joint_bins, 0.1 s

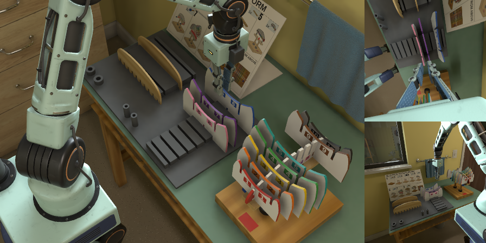R joints -34 30 -40 101 23 57 76, 517 30 246, 0 0 -100, 100 -1 0, 15. Torso joints 377. Base. Camera -65 -584 1195, 36 49 -80, 80 -60 -1

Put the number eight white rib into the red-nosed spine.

123 131 131 132 131 121 133 28 128 128 128 128
